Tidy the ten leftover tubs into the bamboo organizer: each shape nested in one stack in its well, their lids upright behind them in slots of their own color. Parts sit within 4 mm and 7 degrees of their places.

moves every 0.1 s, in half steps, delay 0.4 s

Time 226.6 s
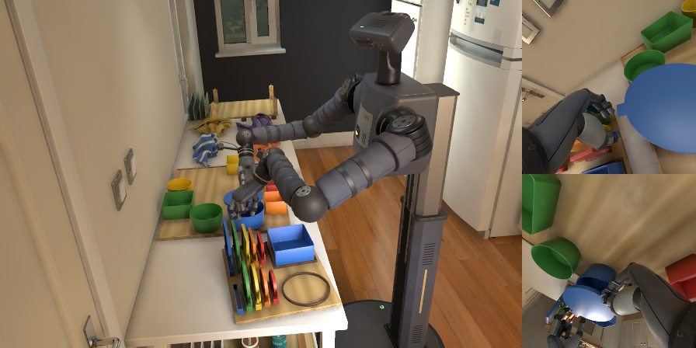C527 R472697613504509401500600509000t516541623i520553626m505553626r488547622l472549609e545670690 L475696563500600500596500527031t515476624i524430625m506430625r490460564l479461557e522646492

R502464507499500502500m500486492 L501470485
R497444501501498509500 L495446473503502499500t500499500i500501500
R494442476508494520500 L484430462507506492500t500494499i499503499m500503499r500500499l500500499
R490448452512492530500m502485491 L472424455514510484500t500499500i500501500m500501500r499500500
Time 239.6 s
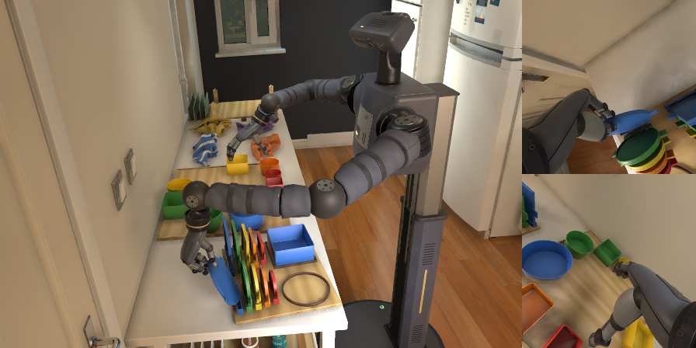C527 R477677637500600500404500473096t515478617i521616618m504616619r488617616l472612597e547636710 L455687485550587506584450522000t515461624i525450626m505448625r490457556l478458551e531633472

L530494507497500526500
L526498505497500525500
L522502504497500520500i491525486
L518506503499500515500
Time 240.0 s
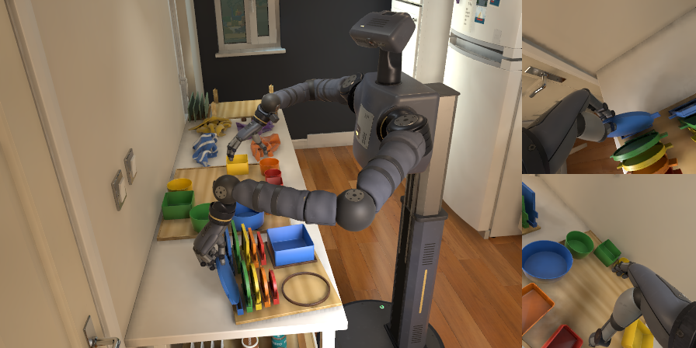C527 R477677637500600500404500473096t515478617i521616618m504616619r488617616l472612597e547636710 L461685486527596502593474526000t515461624i525450626m505448625r490457556l478458551e545633459

L513510500499502508500
L509514499499502502500
L504518500500504496500
L501510498502504494500
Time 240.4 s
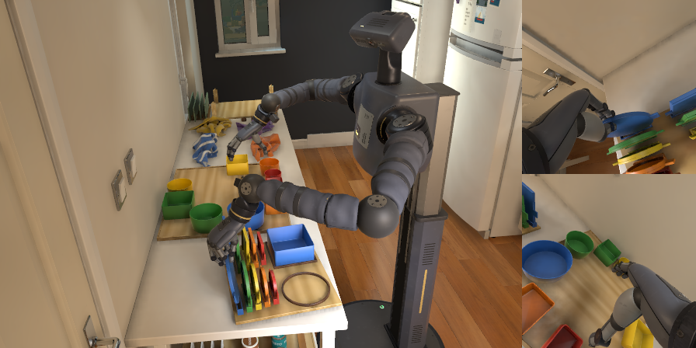C527 R478677637500600500404500473096t515478617i521616618m504616619r488617616l472612597e547636710 L467684487510600499596491527000t514461624i525450626m505448625r490457556l478458551e555633453

L501508498
hold
hold
L500498500
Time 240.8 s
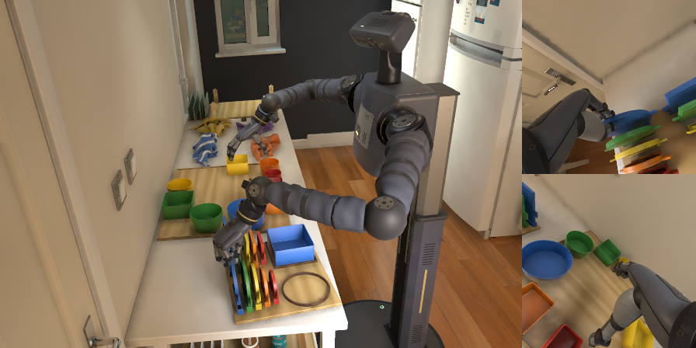C527 R477677637500600500404500473096t515478617i521616618m504616619r488617616l472612597e547636710 L469686488508600499597493525000t515461624i524450626m505449625r490457556l478458551e558634451

hold
hold
hold
L504502501497498497500
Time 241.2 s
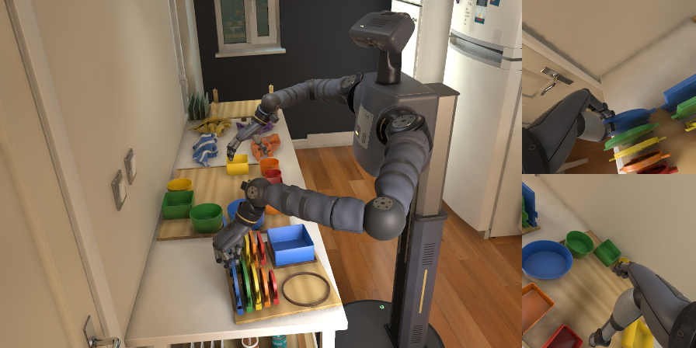C527 R477677637500600500404500473096t515478617i521616618m504616619r488617616l472612597e547636710 L470687488510600500597491524000t515461624i524450626m505449625r490457556l478458551e558634452

L505506504496496494500
L503508503498496493500
L499506502500500494500
L500504500
L500504500501500498500t507465482i493520490m500511494
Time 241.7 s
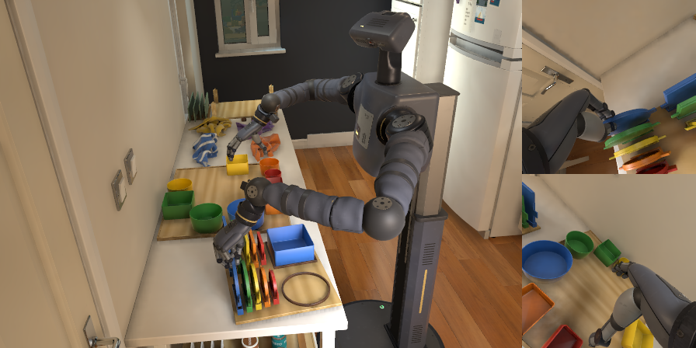C527 R477677637500600500404500473096t515478617i521616618m504616619r488617616l472612597e547636710 L470687488512599499596489526000t515461624i524450626m505449625r490457556l478458551e557634452

Lt502487496i498507497m500504498
L500502500t500501500i500499500m500499500
L497502501t500502500i500498500m499498500
Lt500502499i500497500m500497500
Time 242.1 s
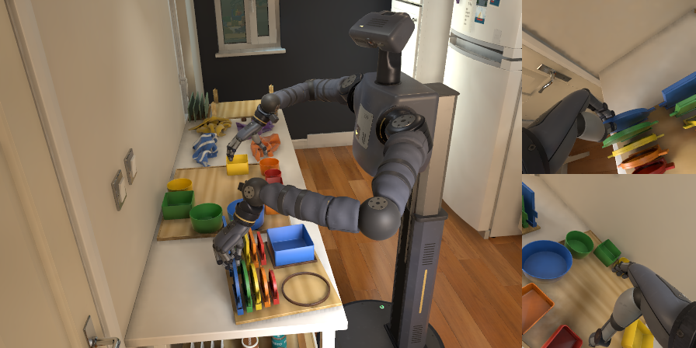C527 R477677637500600500404500473096t515478617i521616618m504616619r488617616l472612597e547636710 L470688488515599499595486526000t515461624i524450626m505449625r490457556l478458551e556634453

L498500499t500503499i500496500m500496500
L498500499t500505500i500489500m499493501r500502504l500502504
Lt500504501i499492500m500494501r500501503l500501503
L500496500t500501501r500502507l501502506
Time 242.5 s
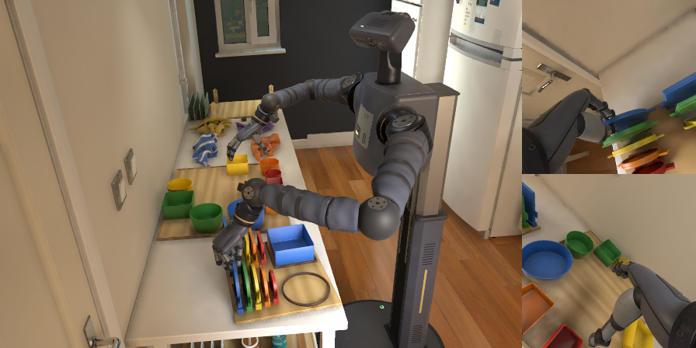C527 R477677637500600500404500473096t515478617i521616618m504616619r488617616l472612597e547636710 L470688488515599499595485527002t515464625i525449626m506447625r490457556l478458551e555635453

L500494500t500499500r500500504l500500503
L500490500r500500504l500500503
L500482500r500500502l500500502
L500472500r500500502
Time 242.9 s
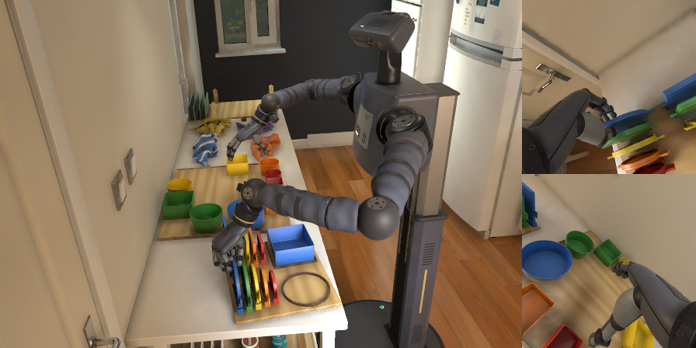C527 R477677637500600500404500473096t515478617i521616618m504616619r488617616l472612597e547636710 L470689488515599499595485526014t515469625i524440625m506440626r490458559l478459554e555635453

L500456504r500500502
L503448514500504500500t500504500i500496500m500496500r500500502l501500501
L509462550501516498500t500506500i500494500m500493500r500501501e483484506
L515486587499526497500i500494500r500501501
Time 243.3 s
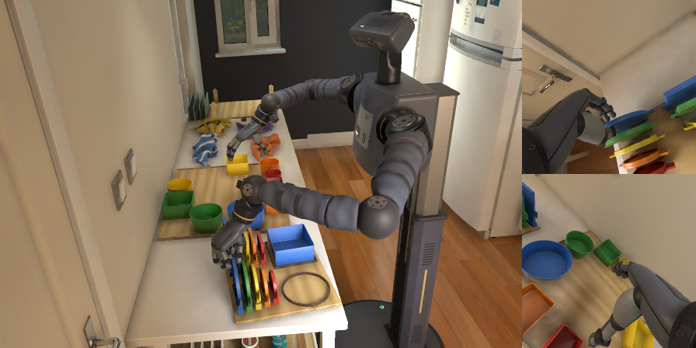C527 R477677637500600500404500473096t515478617i521616618m504616619r488617616l472612597e547636710 L469685488515599499595485526013t515467624i524439626m506439626r490459564l478460558e555634453

L517500604499530497500l500501501
L518504607501532498500
L518508607501534496500
L518508607501534496500e455508535
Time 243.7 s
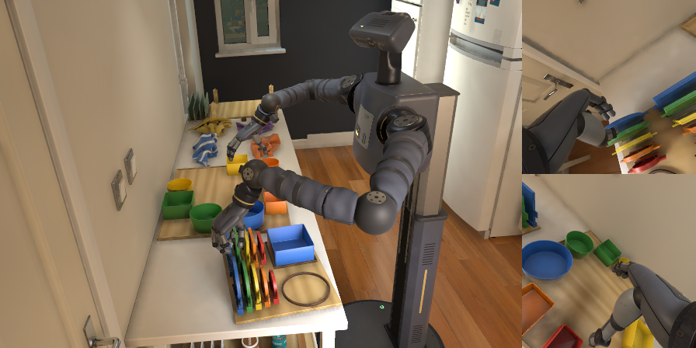C527 R477677637500600500404500473096t515478617i521616618m504616619r488617616l472612597e547636710 L471677496516599498597485519021t515471624i524435625m506435626r490459566l479460559e553631453

L516510606501532496500e450506541
L512512607501532498500
L507514607501532498500
L503518608501532496500
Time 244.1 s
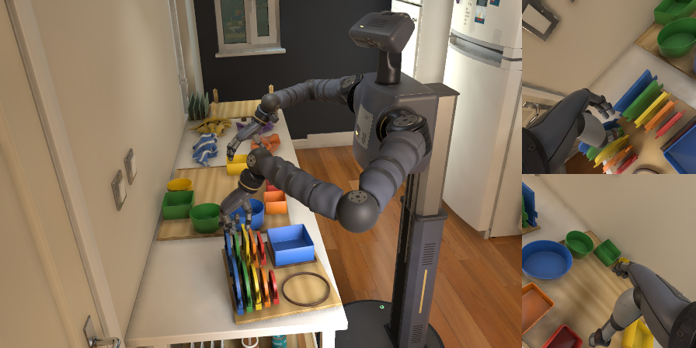C527 R477677637500600500404500473096t515478617i521616618m504616619r488617616l472612597e547636710 L475678519517598494598483495025t515473624i524433626m506432626r490460566l478461560e545633459

L497520606501532496500
L493522604501532498500e450508571
L489524605503532499500
L485524603503532499500
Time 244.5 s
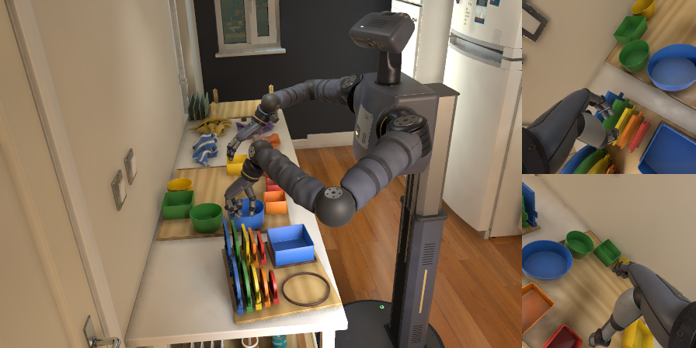C527 R477677637500600500404500473096t515478617i521616618m504616619r488617616l472612597e547636710 L477681542517598490594481471025t515473624i524433626m506432626r490460566l478461560e534636469

L483530603501532498500
L479530601501530498500
L476532600501530498500
L476532600503530499500
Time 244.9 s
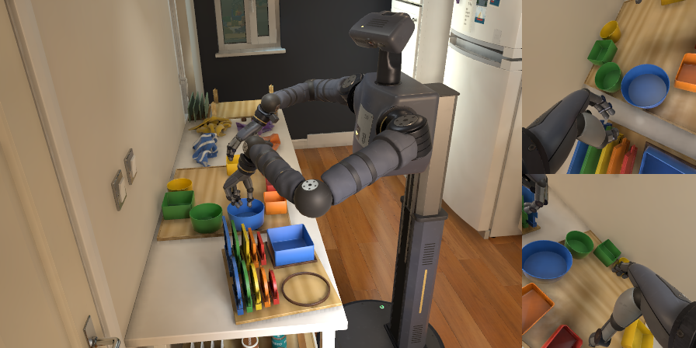C527 R477677637500600500404500473096t515478617i521616618m504616619r488617616l472612597e547636710 L475686565516598487583479449025t515473624i524433626m506432626r490460566l478461560e523638484

L477530596503530499500
L479528590501528498500e490500596
L484522571500522500500e492488578
L489514547502514501500e496486550
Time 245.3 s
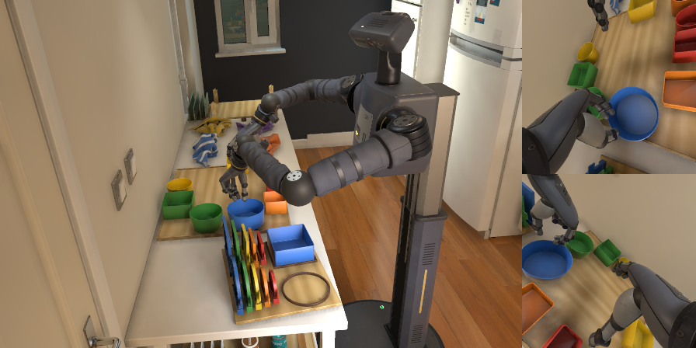C527 R477677637500600500404500473096t515478617i521616618m504616619r488617616l472612597e547636710 L470693587515597483569477431026t515473624i524433626m506432626r490460566l478461560e516642504

L492508521502506501500e497488525
L496502505502502501500
hold
hold
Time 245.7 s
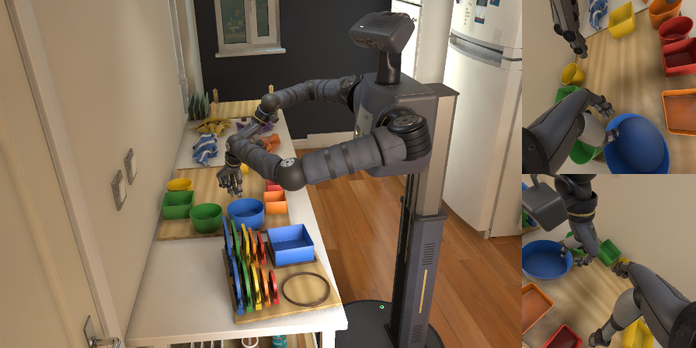C527 R477677637500600500404500473096t515478617i521616618m504616619r488617616l472612597e547636710 L466698605513597480554477419026t515473624i524433626m506432626r490460566l478461560e513642525

L500516500
L500530500
L501538498
L501536498
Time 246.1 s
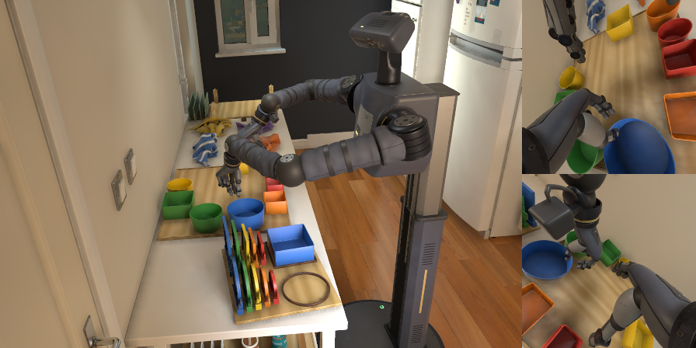C527 R477677637500600500404500473096t515478617i521616618m504616619r488617616l472612597e547636710 L465699606512597481552477418026t515473624i524433626m506432626r490460566l478461560e513640528

L501534498
L500528500
L502516501
hold
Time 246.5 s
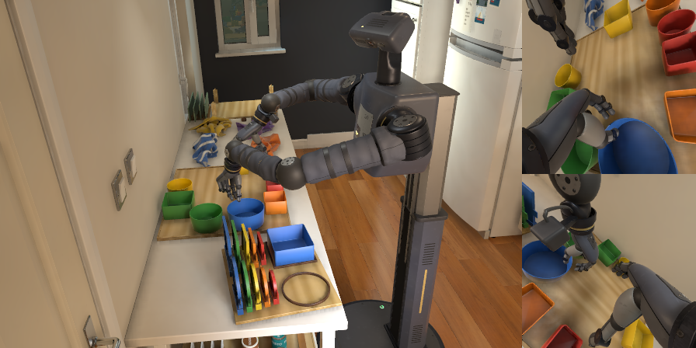C527 R477677637500600500404500473096t515478617i521616618m504616619r488617616l472612597e547636710 L465705606512597481552477418026t515473624i524433626m506432626r490460566l478461560e514643529

hold
hold
Lt500494500i500505500m500506500
hold
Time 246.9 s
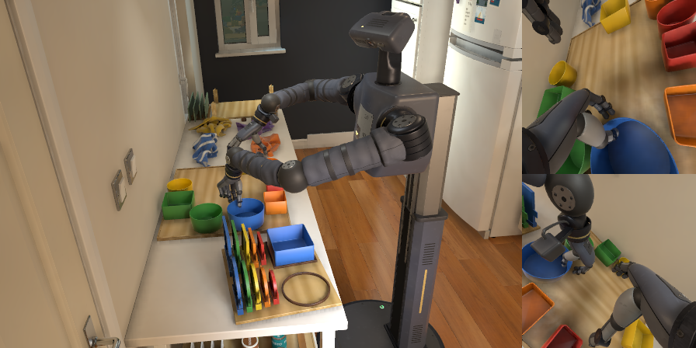C527 R477677637500600500404500473096t515478617i521616618m504616619r488617616l472612597e547636710 L465710606512597481552478418026t515473624i524433626m506432626r490460566l478461560e515646530

L500500500i500506500m500506500
Lt500495500i500506500m500506500
Lt500496500i500506500m500506500
Lt500496500i500506500m500506500
Lt500496500i500506500m500506500
Lt500495500i500506500m500506500
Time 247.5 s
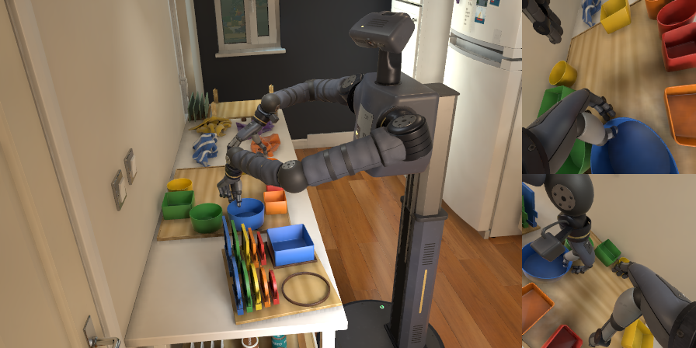C527 R477677637500600500404500473096t515478617i521616618m504616619r488617616l472612597e547636710 L465710606512597481553478418015t515468624i524437626m506438626r490460566l478461560e515646530

Lt500495500i500505499
Lt501492497i499505498m500505497
Lt503475488i497511494m499512492r500500497l501500498
Lt506461477i495518490m498519487
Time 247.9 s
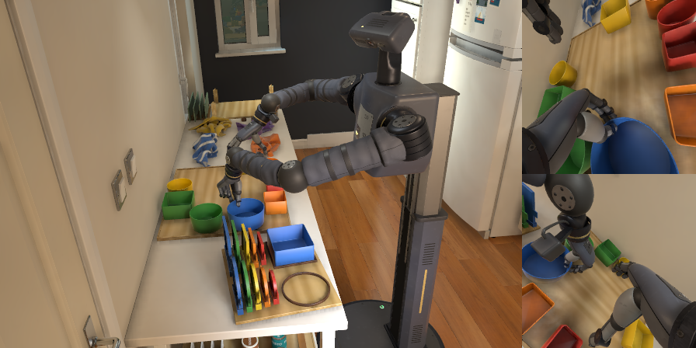C527 R477677637500600500404500473096t515478617i521616618m504616619r488617616l472612597e547636710 L465710606512597481553478418004t515463624i524444626m506445626r490460566l478461560e515646530

Lt507458474i495520489m497521486r500500497l501500497
Lt506459475r500500497l501500497
Li495520490r500500497
Lr500500497l500500498
Lr500500497l500500498
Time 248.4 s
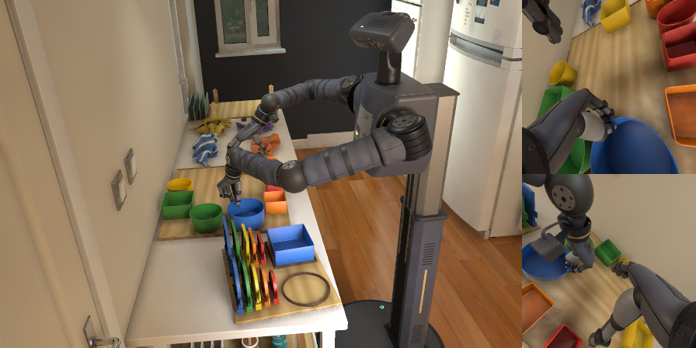C527 R477677637500600500404500473096t515478617i521616618m504616619r488617616l472612597e547636710 L465710606512597481553478418000t515460624i523449625m507448625r490460564l479461558e515646530

hold
Lr500499497l500499498
hold
hold
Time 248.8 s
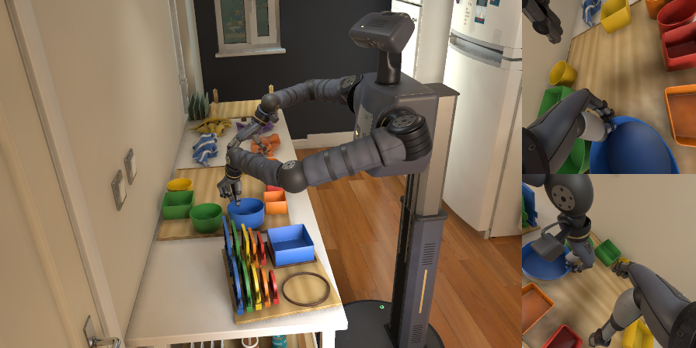C527 R477677637500600500404500473096t515478617i521616618m504616619r488617616l472612597e547636710 L465710606512597481553478418000t515460624i523449625m507448625r490460561l479461555e515646530

R477506494500502500500 L501470498r499499499l500499499
R450514486500504500500 L503442493
R429522478500506500500e444530460 L513432471
R416526473500508500500 L525434443r500499499l500499499e490464424
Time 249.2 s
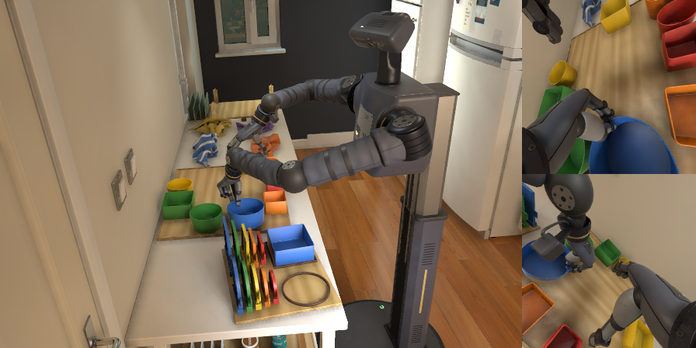C527 R477677637500600500404500473096t515478617i521616618m504616619r488617616l472612597e547636710 L465710606512597481553478418000t515460624i523449625m507448625r490460558l479460553e515646530

R409526470502510501500 L533436423498498499500e498468408
R409528470502510501500 L538442414e508476403
R410528473499508502500 L542446411499498497500e515476403
R409528475499508502500 L544448412
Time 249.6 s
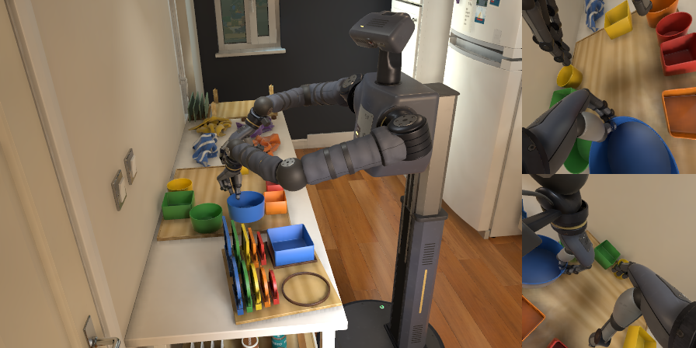C527 R468680635500600500403500475096t515478617i521616618m504616619r488617616l472612597e540641705 L466700604512598481553478418000t515460624i523449625m507448625r490459557l478459552e513642524

R407526474501510503500 L544452412
R408528472501510503500 L543458407497498497500
R408528472499508502500 L544468403
R408528472499508502500 L545478402
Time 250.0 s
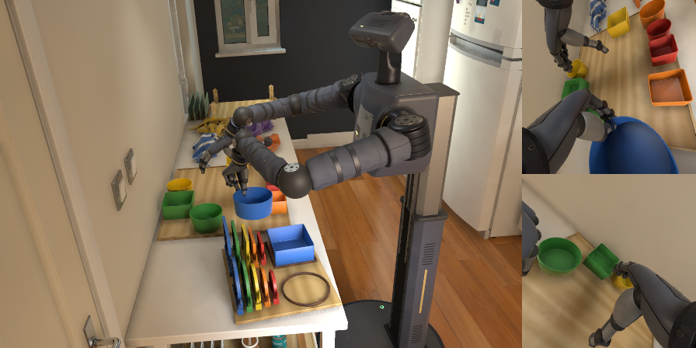C527 R448686628501600500402501482096t515478617i521616618m504616619r488617616l472612597e526647692 L474688586512597481554478419000t515460624i523449625m507448625r490458556l478458551e515636503

R412526474501510503500 L546494400499498497500e558488413
R419524476501508503500 L546506400
R438518483501506503500 L545518402
R457510488 L546528406499498497500
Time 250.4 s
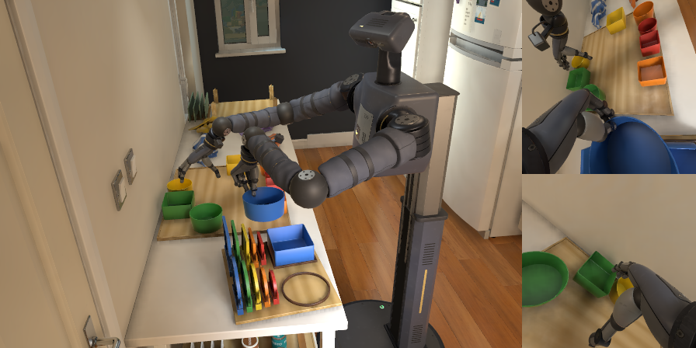C527 R428692622501600500401501488096t515478617i521616618m504616619r488617616l472612597e515650676 L483679567513597480555477420000t515460624i523449625m507448625r490458556l478458551e522632484

R478504496499502504500 L545538408
R494500500499502502500 L544544412
L541546413496498499500
L540548415
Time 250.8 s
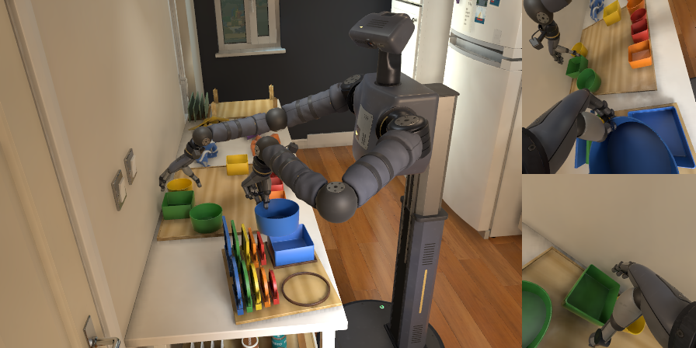C527 R411698617501600500400501494096t515478617i521616618m504616619r488617616l472612597e506648657 L493680545513597480555476420000t515460624i523449625m507448625r490458556l478458551e537632465

L536552421
L531554435e562494476
L518552462e531498490
L507544488e506506500
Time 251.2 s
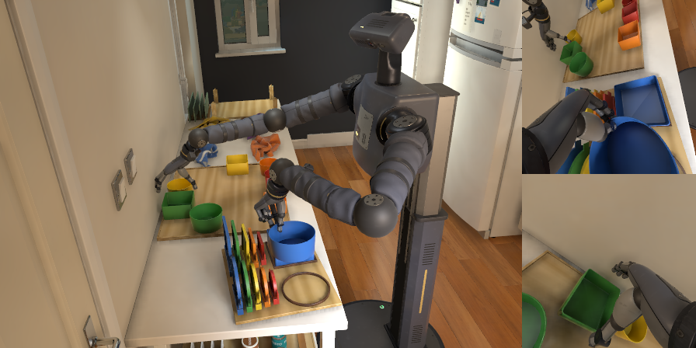C527 R408698616500600500400500495096t515478617i521616618m504616619r488617616l472612597e505648653 L503689525514597480556475421000t515460624i523449625m507448625r490458556l478458551e556633452

L500526500
hold
L499500502
hold
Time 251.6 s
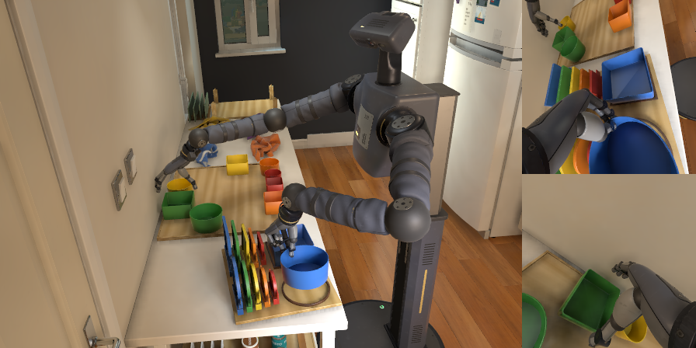C527 R408698616500600500400500495096t515478617i521616618m504616619r488617616l472612597e505647653 L509700511515597479556475421000t515460624i523449625m507448625r490458556l478458551e569632447

hold
hold
hold
L499498502
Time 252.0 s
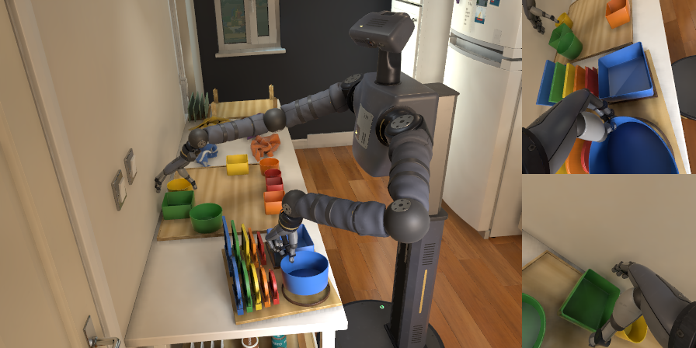C527 R408698617500600500400500495096t515478617i521616618m504616619r488617616l472612597e505647653 L509704511515597479556474421000t515460624i523449625m507448625r490458556l478458551e569633447

hold
hold
hold
R499514502 L500510500498498493500
R499528502 L500522500498498489500
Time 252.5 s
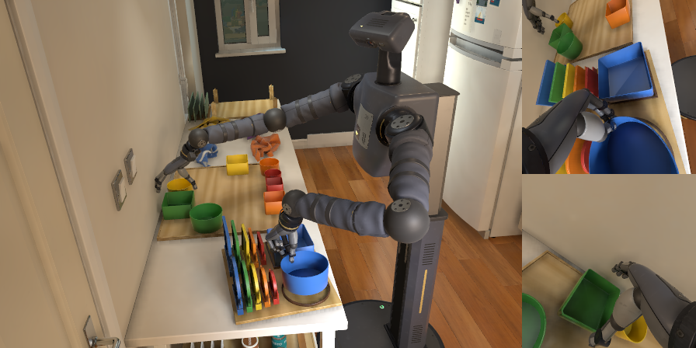C527 R408698616500600500400500495096t515478617i521616618m504616619r488617616l472612597e505647653 L509704512515597479556474421000t515460624i523449625m507448625r490458556l478458551e569633447

R500536500 L500524500i495519490r500499499
R498534499 L497518501499500497500
R500530500 L499510502
R502524501t500504502i500496502m500497502r500496503l500491506 L499506502
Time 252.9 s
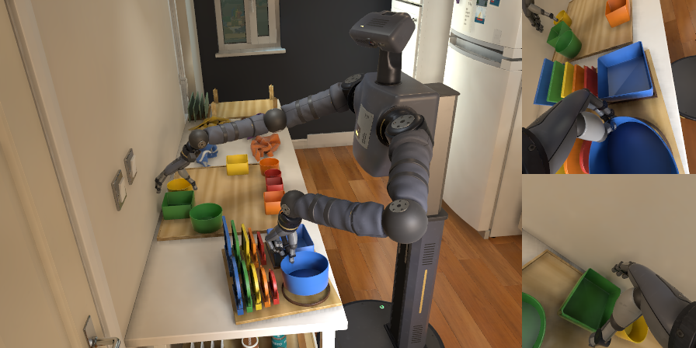C527 R408700617500600500400500495096t515478617i521616618m504616619r488617616l472612597e505648653 L509705512518596479556472422000t515460624i523449625m507448625r490458556l478458551e568634448

Rt500512506i500489507m500489506r500489506 L499502502501500503500
R500504500t500503501i500499500m500499500r500495503l499498501 L499500502503500503500
Rt501500500i500499501m500499501r500497501l499500500 L501498498505500504500
Rt501502500i500498501m500501500r500496501 L503498497507500505500
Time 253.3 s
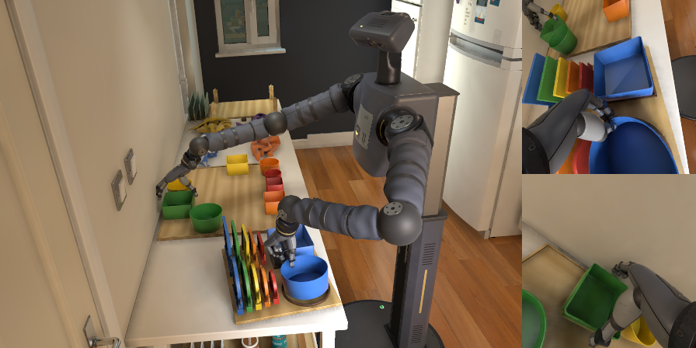C527 R408707617500600500400500495096t515478617i521616618m504616619r488617616l472612597e506650651 L509709512520595478555470422000t515460624i524449625m507448625r490457556l478458551e566635449

Rt500507503i500494503m500497502r500495502 L504500495508500507500
Rt500512504i500492503m500495502 L504500495508500507500
Rt500513504r500501500 L504500495509500505500
Ri500493503m500497501r500499500l500501499 L503500497507500505500
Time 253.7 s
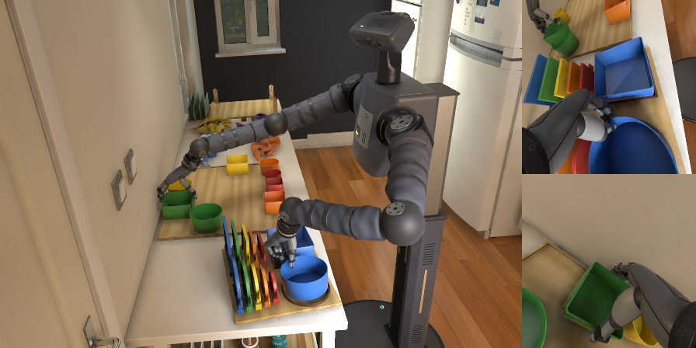C527 R408708617500600500400500495096t515482619i521612621m504612622r488610620l472603603e506651650 L509709512518597481556474421000t515460624i524449625m507448625r490457556l478458551e567635448

Rm500497501 L503502497504500501500
Ri500491503m500496501r500497501 L503502499504500501500t504468483i496514494m498516491
Rr500498501 Lt501488496i499505498m499506497
Lt500501500i500499500m500499500
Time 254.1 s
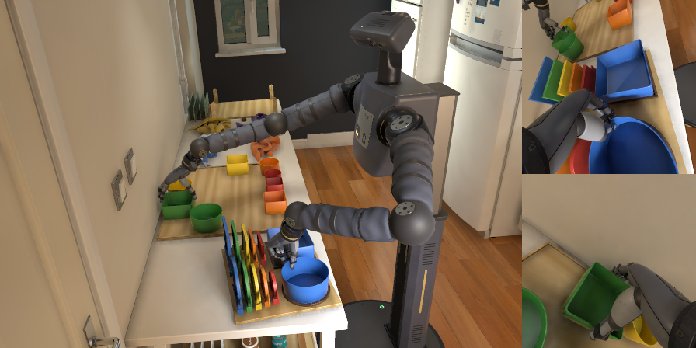C527 R408708617500600500400500495096t516485621i521610622m504609624r487609620l472602604e506651650 L509709511513598487557482420000t515460624i524449625m507448625r490457556l478458551e572634447

Lt500502500i501498500m500498500
Rt499510502r500497501 Lt500503500i500497500m500497500
Lt500503500i500496500m500496500
Lt500510500i500489500m500489500r500501504l500502504
